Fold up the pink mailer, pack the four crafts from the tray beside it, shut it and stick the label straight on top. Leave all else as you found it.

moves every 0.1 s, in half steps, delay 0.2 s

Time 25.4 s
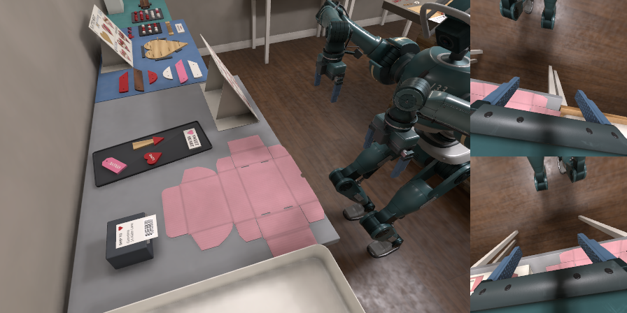C545 R574639466500600501528501404110e587595539 L593643381500600500529500404110e655598338

hold
R500496500 L500496500
R500484500e500484500 L500484500e500484500
R500468500e500466500 L500468500e500466500
R500454500e500456500 L500454500e500456500
R500446500e501454498 L500446500e499454502
R500450500e501456498 L500450500e499456502
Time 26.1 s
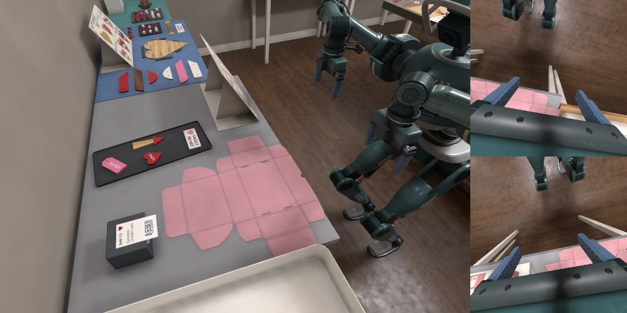C545 R573634466500600501528501404110e587591539 L593638381500600500529500404110e655595338

R500456500e500458500 L500456500e500458500
R500460500e500458500 L500460500e500458500
R500460500e500458500 L500460500e500458500
R500460500e500458500 L500460500e500458500
R500462500e500460500 L500462500e500460500
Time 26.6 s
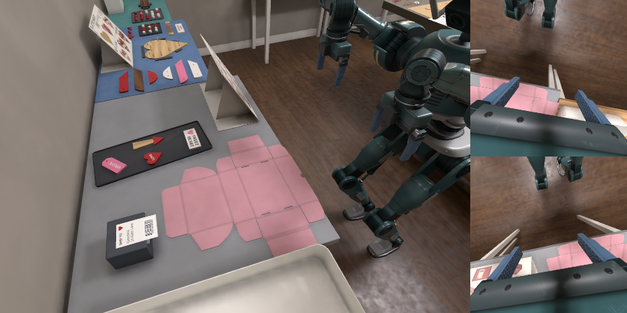C545 R573621466500600501528501404110e587579538 L593625381500600500529500404110e655583338

R500472500e497464501 L500472500e501464498
R500486500e497476501 L500486500e501478498
R500496500
hold
hold
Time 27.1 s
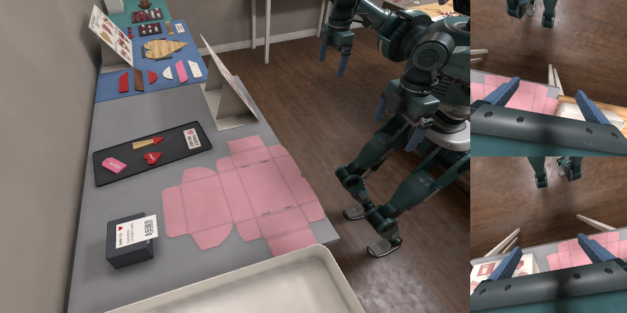C545 R574614466500600501528501404110e587570539 L593618381500600500529500404110e655574338

hold
hold
B505501500
B516504499
B530508499
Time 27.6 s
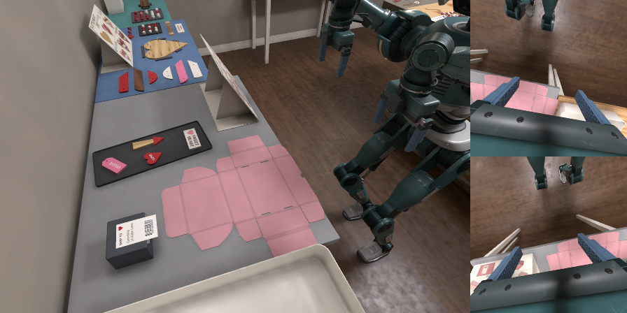C545 R574614466500600501528501404110e587570539 L593618381500600500529500404110e655574338

B542512499
B551514498
B558516498
B561517498
B560517498
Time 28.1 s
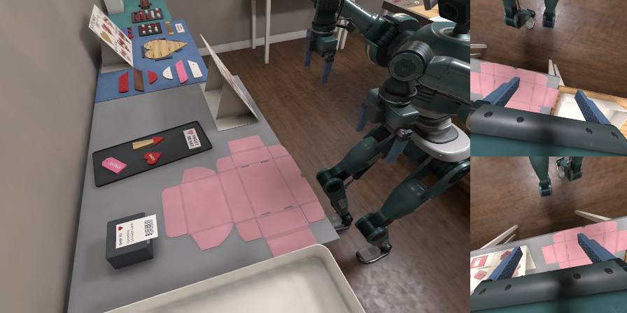C545 R556614456500600501528501404110e573570530 L575618371499600500528500404110e639574329

B557515497
B550513498
B541511498
B530509499
B517505499
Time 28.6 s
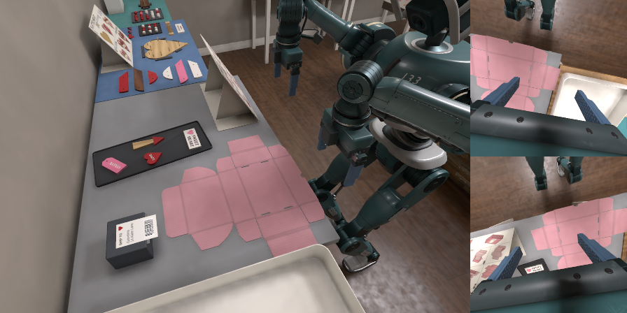C545 R529614440500600501527501404110e546570514 L548618355500600500527500404110e611574312

hold
hold
hold
hold
hold
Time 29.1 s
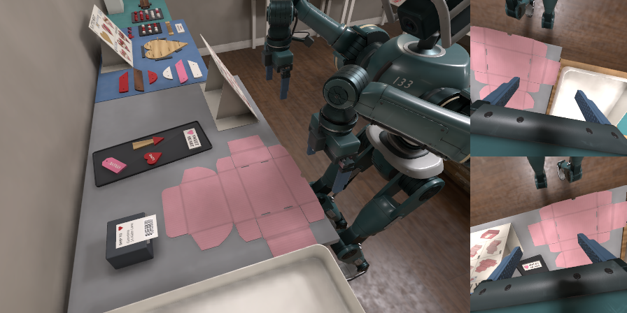C545 R524614437500600501527501404110e539570509 L543618352500600500527500404110e603574307

hold
hold
R516500484492510491460 L504500520511490497460
R530502465483524480460 L508502542525476493460
R536502444472538468460 L504504560539462489460
R532502426464548460460 L494504565553452485460
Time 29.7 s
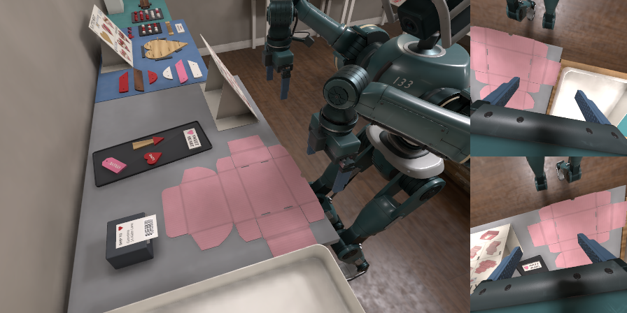C545 R525614436502600499524498403110e538570509 L543618354500600503530502405108e603574307

R514502410456558453460e484534503 L477504560562444482460
R491500401452564447460e483544507 L457502545569438482460
R462496400450566445460e479554506 L436498524571434480460
R434490404450566445460e479558502 L417490503573434481460
R408480412450566445460e480558498 L401482482572434483460
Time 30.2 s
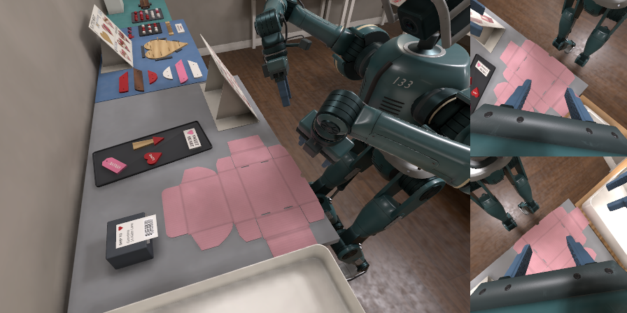C545 R531615416528587459473466410065e535578510 L539619369501587550570535437063e603582304

R390472424448568444460 L390474463572432483460
R377462438448568446463 L384464449571432480464
R368452452450568447500 L383454440571434480500e495538496
R367438469450568445500 L386440435571434482500e496524499
R373430485450568445500 L394430431571432482500
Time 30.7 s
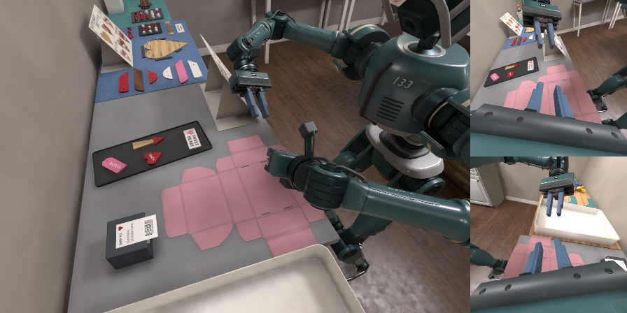C545 R507609394521542412413467463020e529593509 L513614364469542585592536516018e604596300

R377428505450568447500 L402428423572432483500
R378432522450568447500 L412432414572432483500
R376446543450570445500 L421446398571432480500
R378460560450568445500 L433460385571434480500
R385478579450568447500 L448478373571432480500
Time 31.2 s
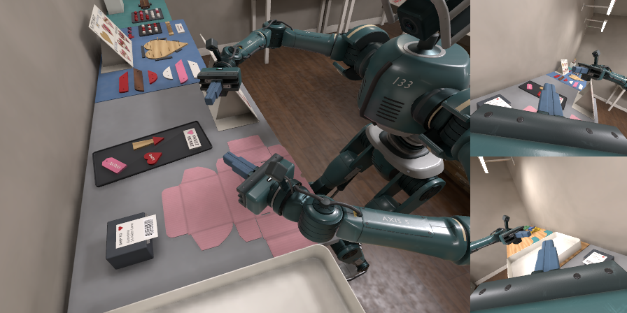C545 R474592391472500404405514528000e528599507 L486597345424499565565489576000e603601300

R393498594450570445500e500496500 L460498368571432480500
R406520605452570445500e500502500 L476518369571432480500
R422542610452568445500e499506497 L491538374571432480500
R441562609452568445500 L504558392571434480500
R458580608450568445500 L512574414571434480500
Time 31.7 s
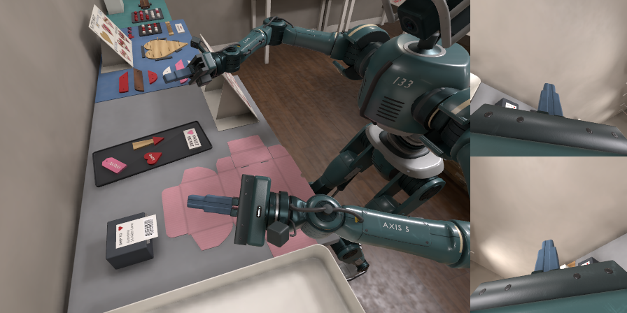C545 R445588412419492442455572553000e528597508 L473593312400492504508430571000e603606299

R479600600452568445500 L525594441571432480500
R497614589453568443500 L534606467571432480500
R521626574453568443500e491528476 L543616497571432480500
R540630561452568445500e491528474 L550622520572434478500e455532530
R560632544452568445500e492534472 L558624550572434478500e451536535
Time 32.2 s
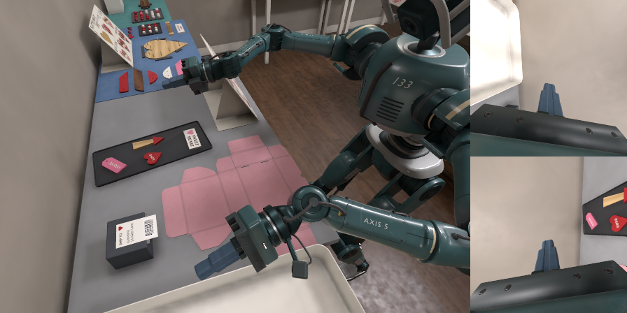C545 R436610439403526496524595520000e527603505 L478614292417526451468405505000e597613302

R578632526451568443500e494542473 L563624574572434478500e448532538
R593622504451568443500e494542471 L564612598572434478500e451530541
R603610486453568443500 L565602615572434478500
R611594466453566443500 L562588630572434478500
R614578452452564445500 L558574637572434478500
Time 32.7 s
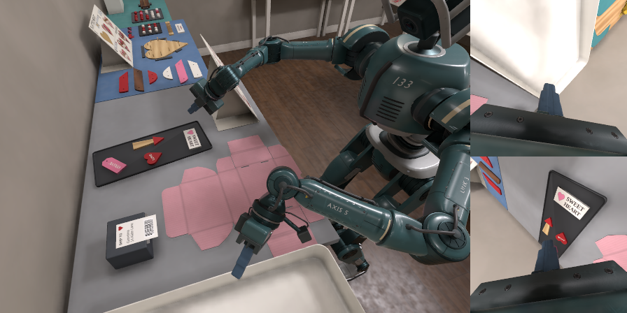C545 R452644449437574524559565453000e525612499 L494646306460574446474434430000e585621311

R603554446457558451500 L548550628563442480500e475524534
R586534445465550458500e503526484 L539530611553452483500e487502515
R562516455475536467500e500506492 L525514581542464488500e495492503
R542506467482524478500e499502496 L514506555530476493500e498492499
R522502482489514488500 L507502530516486497500e499490496
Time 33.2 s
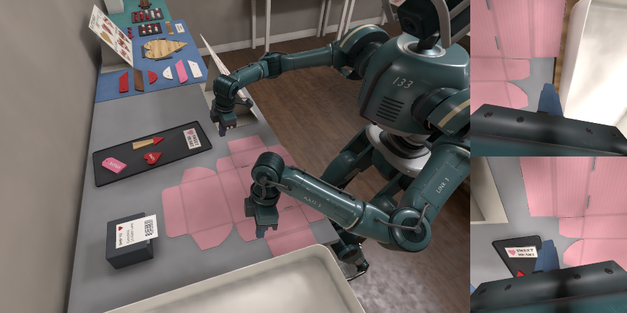C545 R479662437489599509538513408000e526623493 L508662339495599486515487402000e578629320

R509502490 L505500512507494498500e502492494
R503500497
hold
hold
hold
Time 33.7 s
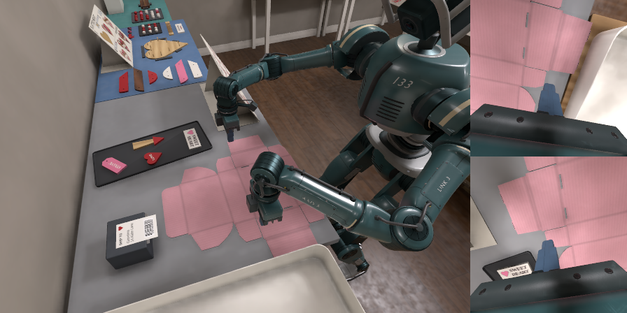C545 R485663432500600501527501404000e526624492 L510663346500600500527500404000e578627319

R476536518502500501500 L487538488496498499500
R454572534506498502500 L476578476492498498500
R456592532506498500500 L478596476492498498500
R471586520504498501500 L486588485494500498500
R487576508 L494576492
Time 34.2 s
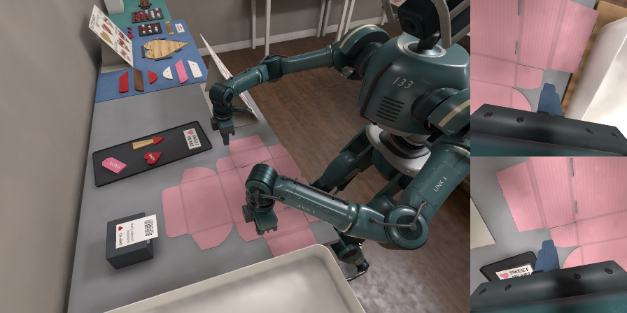C545 R479673437499600504528504404000e526626492 L507674343501600496528496404000e577630321

R495564503501500503500 L499560497
R500540500 L500536500
R501516498 L500516500
R501510498
L500512500
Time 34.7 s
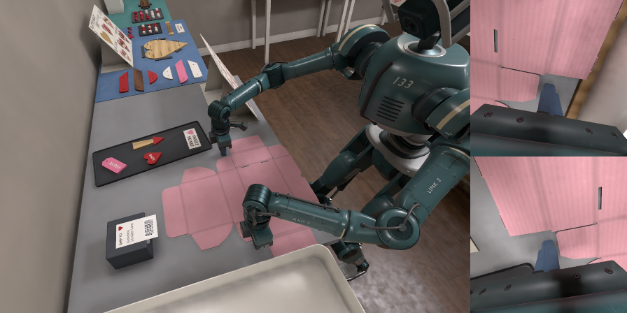C545 R477688438498600505528505404000e528633490 L506688342501600495528495404000e578636324

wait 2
R502508492 L498510506
R506506487 L498508512
R508504482 L497506518
R508500480 L495504523502500501500
R504492487 L496498520
R502482494e496486501 L497492516
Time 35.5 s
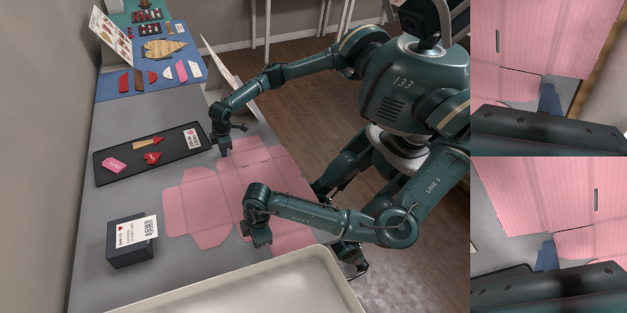C545 R477688436498600506528506404000e528633489 L506688343502600494528494404000e577636325

R502470492496500499500 L499482510
R504466487492500498500 L499474510
R507462477487500496500 L495468515508502502500
R510460469483498495500 L493464521513502504500
R514462456477498493500 L490460531517502505500e500486494
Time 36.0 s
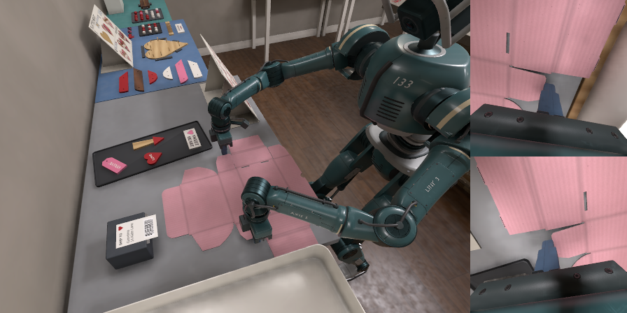C545 R478682435499600503528503404000e527631489 L505685345502600494529494404000e576635325

R517470445473498492500 L489462541519500506500
R521484433469498490500 L486470552525500508500
R519498433468500490500 L482482557529502509500
R518502435469500492500 L481486559531502510500
R519508439475500494500 L483490562529500509500
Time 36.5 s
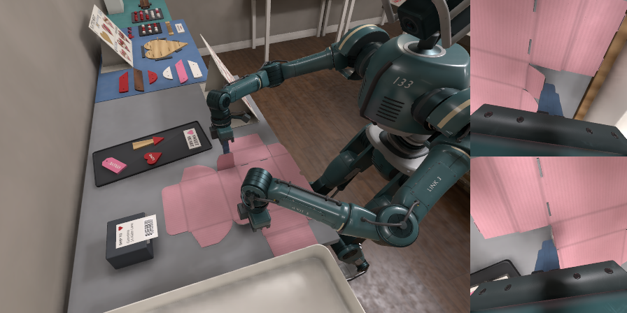C545 R481675423506598481528481406000e527630489 L503676353497599511529512405000e576633324

R517520445487500496500 L483504560523500507500
R515534452 L483516555519500506500
R509546463 L485526548
R506548475 L487536540504500501500
R504532487 L489544534
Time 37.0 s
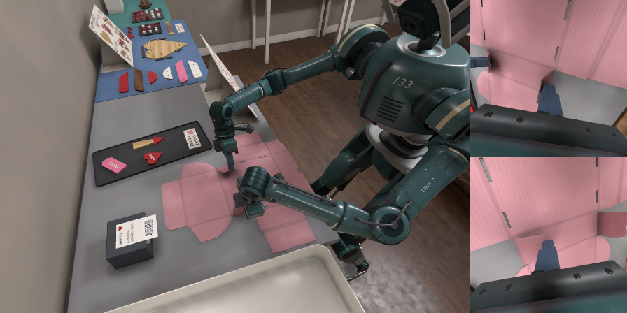C545 R486680408510594468527466410000e529636483 L498676369490594532527534410000e575637328

R502512494 L492546525
L496532511
hold
L499502497
hold
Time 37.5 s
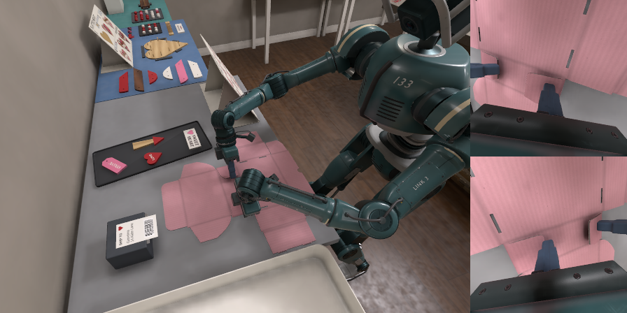C545 R486685406509594468527466410000e530638480 L497685376490594533526534410000e573641334

L498502499
hold
R501484496e496488505 L497486501
R504442493e488470505 L499458504
R516424509 L504438508
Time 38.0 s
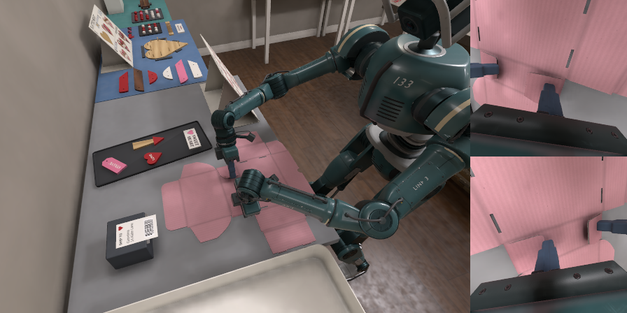C545 R486684406509594468527466410000e530638480 L497685375490594533526534410000e573641334

R537446541 L515436513
R554482567 L529458520499500497500
R561502580502500501500 L547486525497500497500e517504480
R563510587508500500500 L561506525494500498500
R562514591518500503500 L567512527494500498500
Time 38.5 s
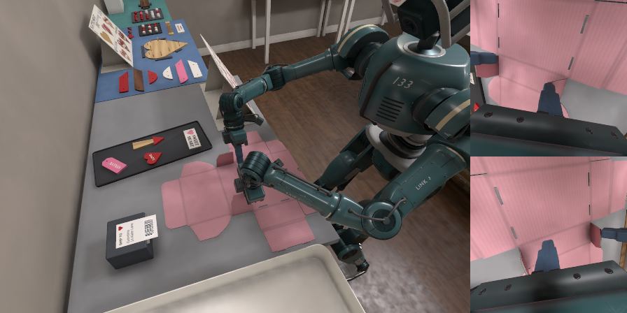C545 R495673414509594467527466410000e529636491 L501672379491594532527533409000e573638332

R557518593523500505500 L566512529495500496500
R554518596527500506500 L566512529495500496500
R553518598527500506500 L562514528495500496500
R554516596527500506500 L559522525
R553524592527500506500 L545534518496500499500
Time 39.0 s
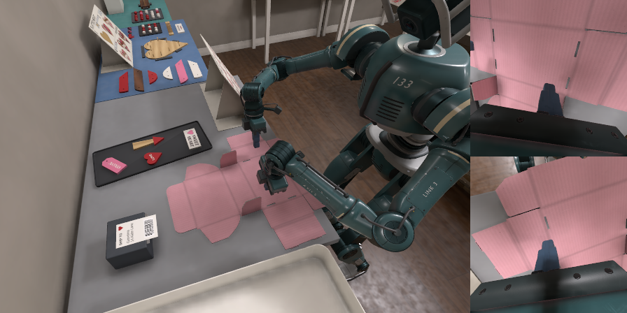C545 R511676438504599485528484405000e536637512 L518675386491596527527528408000e579643327

R547532584525498506500 L524548510
R533542563520498504500 L507548504
R516550530 L502538501
R504544508 L500526500
R500526500 L498514499
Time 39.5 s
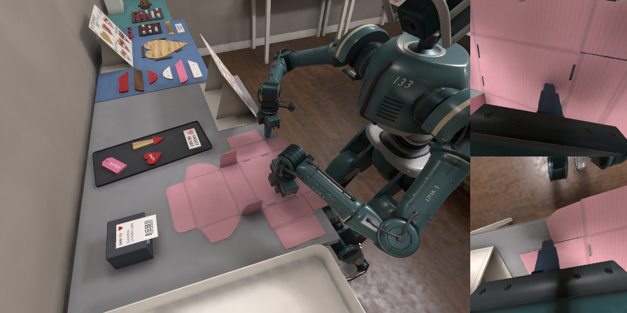C545 R522684458498600505529505404000e544636526 L526685389492597524528526407000e584649326

R499512497 L498508499
hold
R501512498
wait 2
R503484509501494498500
R505466516501488498500
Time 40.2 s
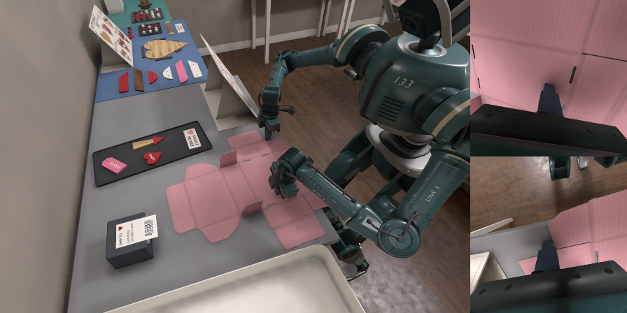C545 R522688459498600505529505404000e545637527 L526687389492597525528526408000e585650327

R502488513500490500500
R501528504
R499536502
R500518500
hold
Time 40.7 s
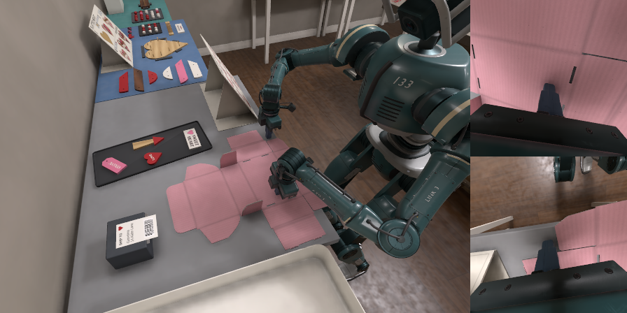C545 R523688461498600505535505406000e547636529 L526687389492597525528526408000e585650326

hold
R504510495
R505508491 L498508499
R509506486
R512502481e492500491
R511496485
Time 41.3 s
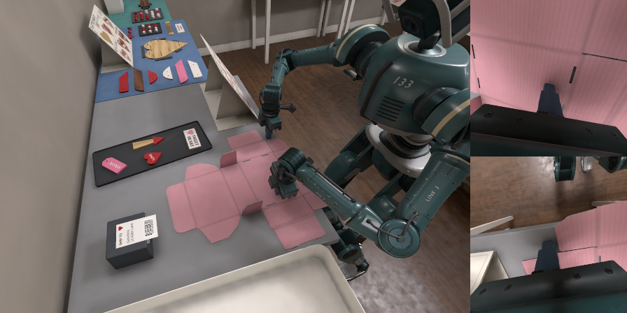C545 R523688461498600506534506406000e547636529 L526687389492597525528526407000e585650326

R505490491
R502482494 L500508500
R502474492
R504468487492500498500
R506464481487500496500
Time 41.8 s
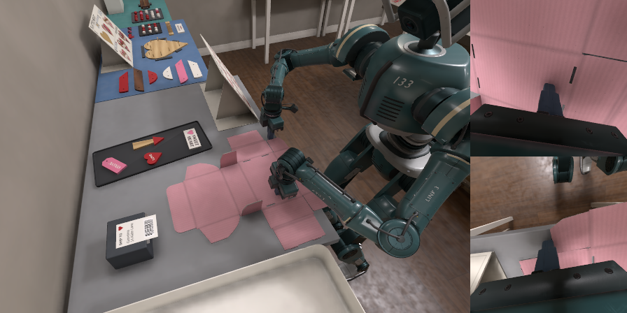C545 R525686459498600506534506406000e545636527 L526687389492597524528526407000e585650326

R508462473483498495500
R511464464481498494500
R515472452475500492500
R518482443470500489500
R522492438470500489500
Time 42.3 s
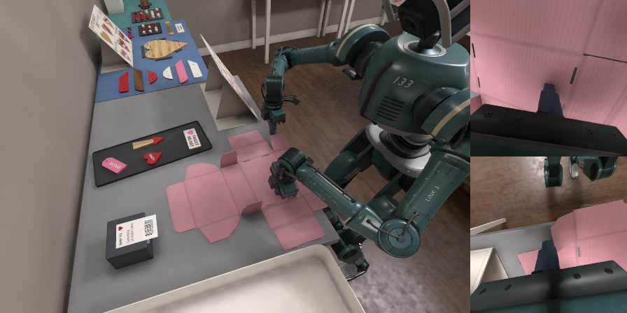C545 R527677455502600496535496406000e545634528 L526687389492597524528526407000e585650326

R523504434472500489500
R525520434478500491500
R522538442483498493500
R518536449489498496500
R515534459
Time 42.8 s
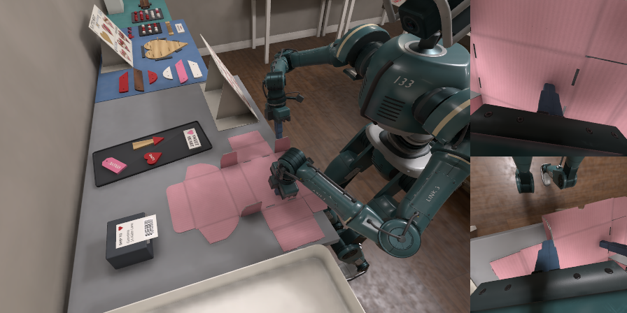C545 R532673440510596472533471410000e544637526 L526687389491597524528526407000e585650326

R511540466
R508544475
R504530487
hold
hold
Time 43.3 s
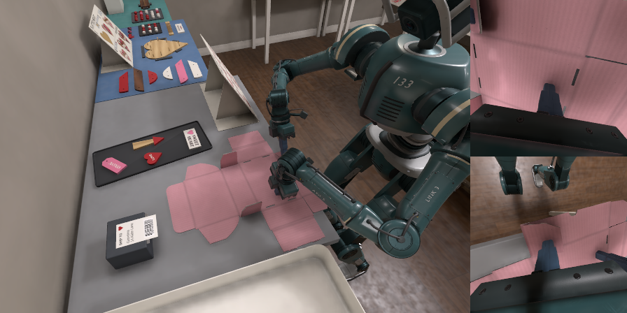C545 R536684430511594468533466412000e544645519 L526687389492597524528526407000e585650326

hold
R501456496501482498500 L503480497
R498418493500460500510 L509454492499502497500
R484430491500448508500 L524452478494500498500
R472468489498442514519 L541470469490498497500
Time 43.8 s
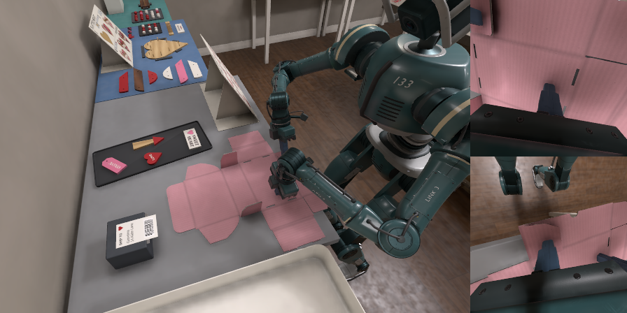C545 R536682429514594469537466414000e543644518 L526686389492597524528526407000e585649326

R459494489497440516500 L554488462487498494500
R455504490497440518513 L557498459485498493500
R453510489496440520500 L559504458483498495500
R453510489496440520512 L559506458483498495500e528478463
R453512489496442520500e485484481 L559504458483498493500e528468458
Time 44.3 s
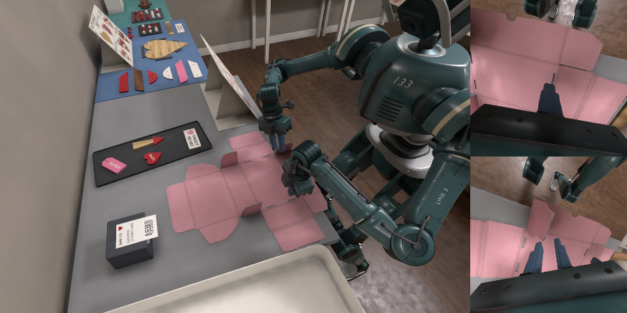C545 R528673426517595475579472445028e536639510 L537678380495599515530516406000e589646319

R453510489493442521512 L559502458485498493500e528462458
R453510489493440521500 L559504458485498493500e532470464
R454512488496440520511 L557510459485498493500e530474472
R454520488496442520500 L540528473489498495500e525488481
R457532489496446520500 L519542485494500498500e519506493
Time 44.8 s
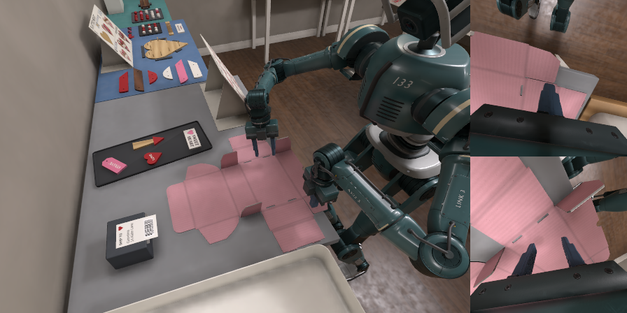C545 R516676423512597479599487496050e532636504 L553679369499600501532501405000e597639309

R472544495498466512500 L508542494
R490548499 L503532499
R500536500 L500520500
R500518500 L498512499
hold
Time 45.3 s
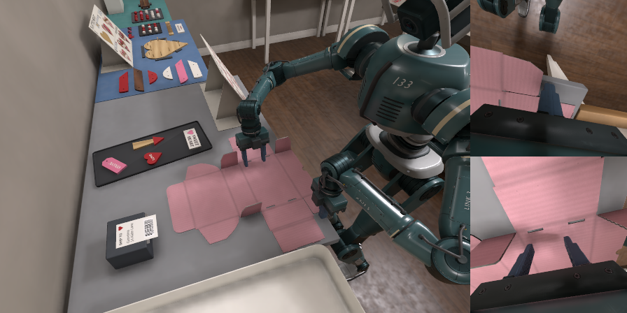C545 R507685421507598481595499533060e532637501 L558688365501600495532495405000e603639307

hold
R498506499 L496510505
R498508499 L495506511
R500508500498500499500 L493502515
L493498517
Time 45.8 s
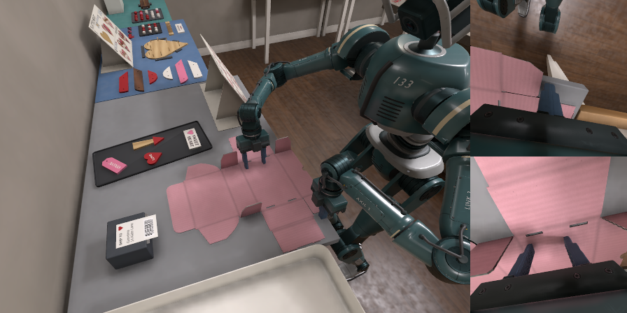C545 R507687421506598481595500532059e532638501 L558688365501600495532495405000e602639307

L495488511
L496478507
L495470509504500501500
L493466515510500503500
L491462522513500506500
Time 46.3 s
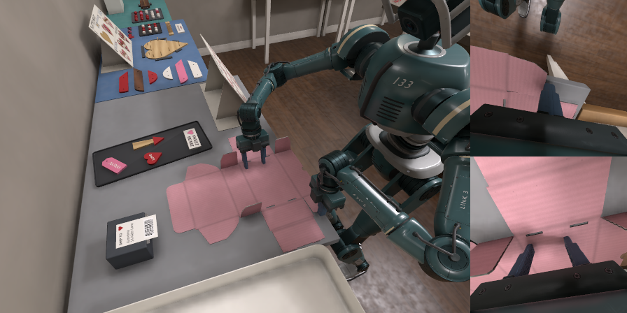C545 R507687421506598480595501533060e532638501 L558686367502600495532494405000e600639308

L487460529517502507500
L482464543522502509500
L479472552529500509500
L476486562531500510500
L478494564530500511500
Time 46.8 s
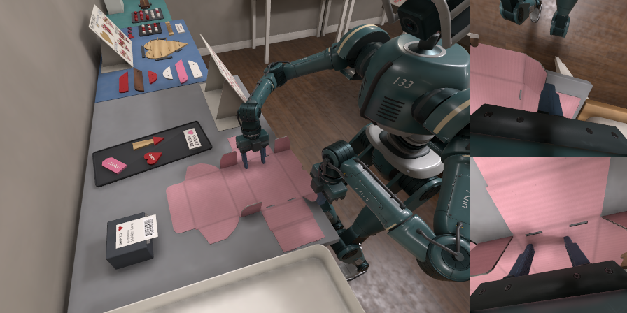C545 R507687422506598480595501533060e532638501 L556676372498600506532506405000e599637308

L478502562526500510500
L480512559523500507500
L480526550513500504500
L484536543
L487546534
